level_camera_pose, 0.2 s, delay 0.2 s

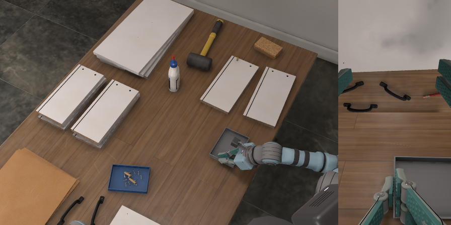R 162 1379 771, -58 74 34, 50 0 86, 1. L -253 1254 362, 0 100 0, -51 0 -86, 120. Camera 1413, -2 81 58, 100 3 0
R541845443442574534550500586001 L437814340500600500449500414120

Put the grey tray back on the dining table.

R541846443443574534550500586000
